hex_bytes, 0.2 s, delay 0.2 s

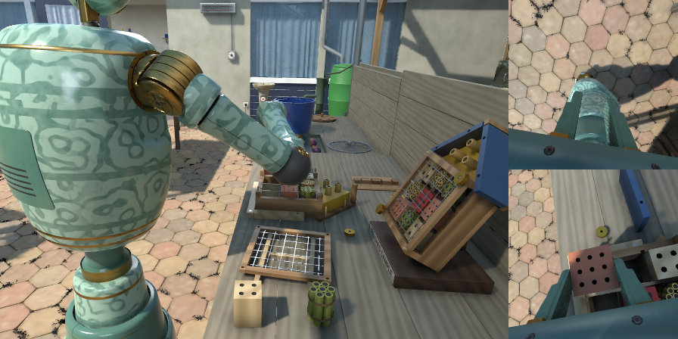R 67 357 1144, 6 80 60, 100 0 -9, 53. L -484 352 1244, 0 100 -1, 100 0 0, 29. Base. Camera 514, 0 34 94, 100 -1 0

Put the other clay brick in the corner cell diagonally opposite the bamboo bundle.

79B7FE8888007F58009D8800800800800800800BC0800800800
